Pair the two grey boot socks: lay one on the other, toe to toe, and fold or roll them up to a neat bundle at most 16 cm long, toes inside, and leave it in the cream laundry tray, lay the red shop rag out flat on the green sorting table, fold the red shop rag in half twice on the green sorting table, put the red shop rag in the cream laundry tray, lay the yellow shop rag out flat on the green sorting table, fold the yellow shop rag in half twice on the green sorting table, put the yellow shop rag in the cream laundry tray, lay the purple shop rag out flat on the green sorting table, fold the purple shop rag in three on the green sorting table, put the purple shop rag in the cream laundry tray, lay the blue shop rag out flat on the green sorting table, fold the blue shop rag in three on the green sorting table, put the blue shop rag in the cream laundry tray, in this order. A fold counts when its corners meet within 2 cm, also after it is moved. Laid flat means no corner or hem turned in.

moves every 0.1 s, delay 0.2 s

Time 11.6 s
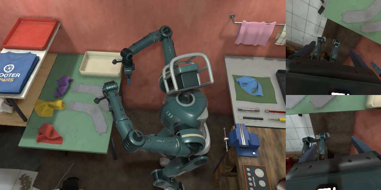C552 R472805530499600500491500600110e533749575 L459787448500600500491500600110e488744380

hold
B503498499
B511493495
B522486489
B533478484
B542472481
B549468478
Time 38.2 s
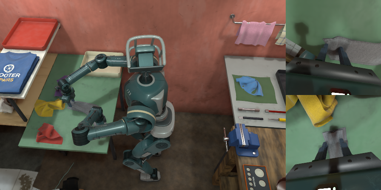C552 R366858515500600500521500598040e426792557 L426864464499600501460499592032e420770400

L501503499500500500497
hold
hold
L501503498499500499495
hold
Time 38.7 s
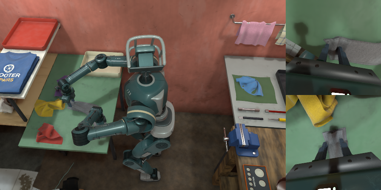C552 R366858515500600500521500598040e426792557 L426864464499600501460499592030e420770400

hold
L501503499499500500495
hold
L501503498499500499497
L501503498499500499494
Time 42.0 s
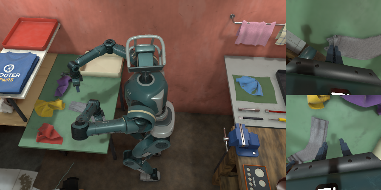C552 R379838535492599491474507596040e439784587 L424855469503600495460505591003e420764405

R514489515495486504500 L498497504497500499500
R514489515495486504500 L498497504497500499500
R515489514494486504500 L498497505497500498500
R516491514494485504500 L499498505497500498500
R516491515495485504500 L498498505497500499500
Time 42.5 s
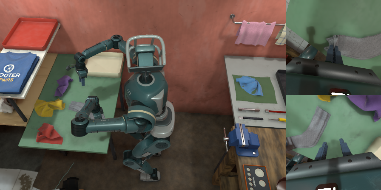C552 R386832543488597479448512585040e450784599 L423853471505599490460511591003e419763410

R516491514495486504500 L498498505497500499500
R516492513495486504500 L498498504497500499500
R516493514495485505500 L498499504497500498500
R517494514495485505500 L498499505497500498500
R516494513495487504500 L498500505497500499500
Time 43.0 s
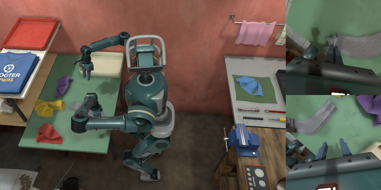C552 R394827550488593466427514566040e462784608 L422852474507599485460517590003e418763415

R510496507497492502500 L499500503
L500500501499500500500
hold
hold
R500500501500500500500
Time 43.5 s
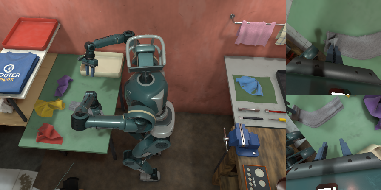C552 R400825555489591460417514553040e471785612 L421852475508598481461521590003e417764419

hold
R500500500
hold
L502504493504500501500
L506509483509500504500
L508513479512500506500
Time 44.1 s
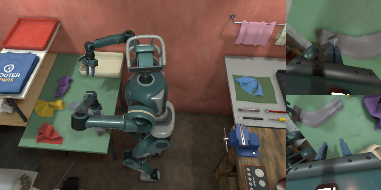C552 R400825555489591460417514553040e471785612 L421852475508598481461521590003e417764419

L508514481512500506500
L507516486509500504500e506505475
L505518488
L504517491
L503514494500500499510
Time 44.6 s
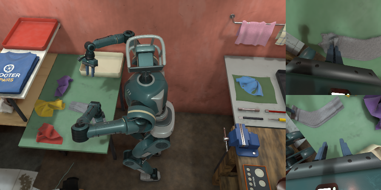C552 R400825555489591459417514553040e471785612 L425858467500600499460500592003e420765402

L502508497500500500506
L500503499500500500506
L500501500
hold
hold
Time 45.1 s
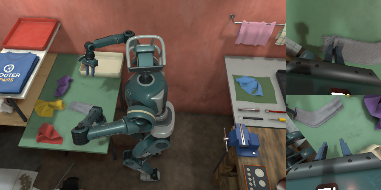C552 R400825555489591460417514553040e471785612 L426864464500600500460500592008e420769400

L500500500500500500508
hold
L500500500500500500508
hold
L500501500500500500508
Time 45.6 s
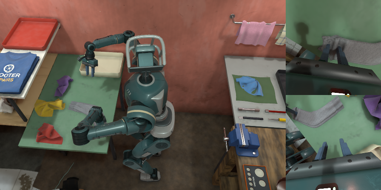C552 R400825555489591460417514553040e471785612 L426864464500600500460500592024e420769400

hold
L500500500500500500506
hold
L500498500500500500507
L500496499
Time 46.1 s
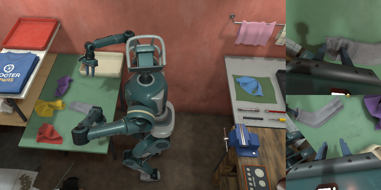C552 R400825555489591460417514553040e471785612 L426864464500600500460500592046e420769400

L500494499500500500506
L500493499
L500492499
L500494499
hold
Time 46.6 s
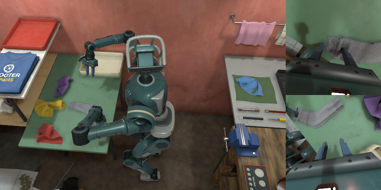C552 R400825555489591460417514553040e471785612 L426862464500600501460500592059e421767399

hold
L499502501501500501503
L497504502502499501506
L497505502503499501500
L497505502503499501500
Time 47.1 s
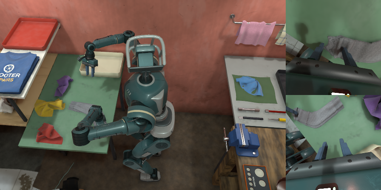C552 R400825555489591460417514553040e471785612 L426860464500600501460499592060e421767399

L499506501502499501500
L499507500
L500507500
L500507500
hold
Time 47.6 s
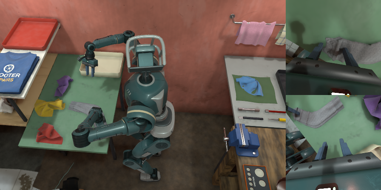C552 R400825555489591460417514553040e471785612 L425863464498600505458495591065e421769397

hold
hold
L500503501500500500494
L499502502500500500489
L498502504e499500504
Re500496499 L499502503500500500494e499499503
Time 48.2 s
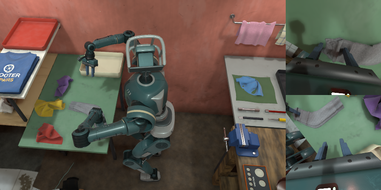C552 R400825555489591460417514553040e471785612 L425864464498600505458495591064e421770398

L499502503e498498503
L499503502501500500495
L499502503
L499502502500500500494
L499502503
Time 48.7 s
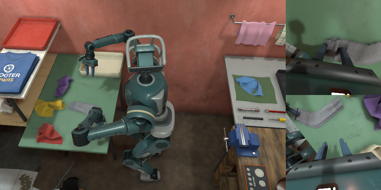C552 R400825555489591459417514553040e471783612 L424864466497600506459493591043e420770399

L499502502501500500495
L499503503
L499502502501500501494
L499502503501500501500
L499503502501500500495
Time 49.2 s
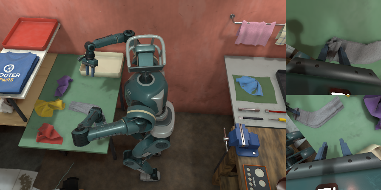C552 R400825555489591460417514553040e471783612 L424864468497600508459491591033e420770399

L499502503502500500500
L499502503502500501494
L498503503502500501500
L499503502502500501495
L499502503502500501500
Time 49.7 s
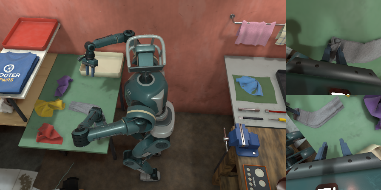C552 R400825555489591460417514553040e471783612 L423864469495599511459488590016e420771399

L499502502502500500496
L499502503501500500500
L499502503
hold
hold
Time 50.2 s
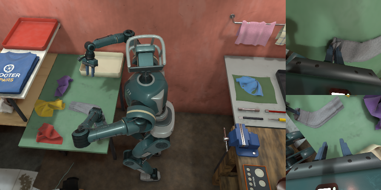C552 R400825555489591460417514553040e471783612 L422864471493599515459484590006e421771398

hold
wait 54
L499494502497500498500
L498486505493500497500
L497482508491500496500
L497483508491500496500
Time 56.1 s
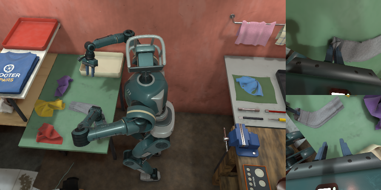C552 R400825555489591460417514553040e471783612 L422863471495599511459488590006e420771400

L496485509491500496500
L495487512491500496500
L495489514490500495500
L494491516490500495500e497496534
L493494516489500495500
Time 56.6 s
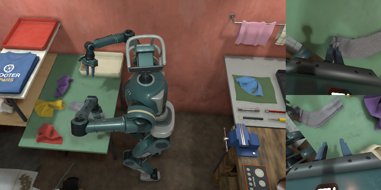C552 R400825555489591460417514553040e471783612 L419855477502600494459506591006e418765411

L493496517489500496500
L493501517489500495500
L493505517488500495500
L493508516488500495500
L495509515488500495500
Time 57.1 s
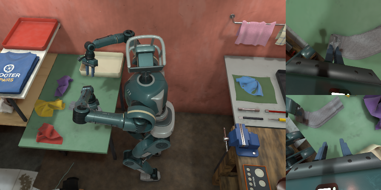C552 R400825555489591460417514553040e471784612 L415853485512596474460528587006e416766430

L496511512490500495500
L496512510492500496500
L496513508492500497500
L497513506493500497500
L498509503496500498500
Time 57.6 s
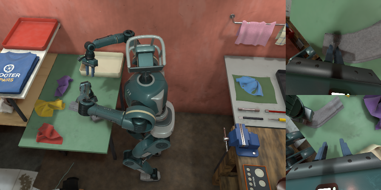C552 R400825555489591460417514553040e471784612 L412858492520588457464548580006e418777449

hold
L500500500
hold
hold
hold
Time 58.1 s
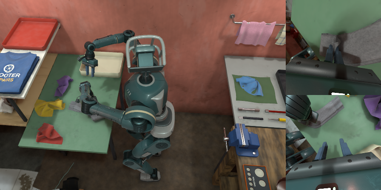C552 R400825555489591460417514553040e471784612 L412861494522585452465553577006e420782455

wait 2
L500500500500500500503
hold
L500500500499500500508
hold
L500500501500500500508
L499499501
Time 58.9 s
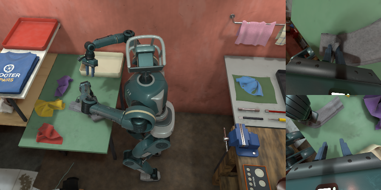C552 R400825555489591460417514553040e471784612 L412861494522585452465553577016e420782455

L499498501500500500509
L499498502
L499497503501500501506
L498492506505500502500
L495485509509500504506
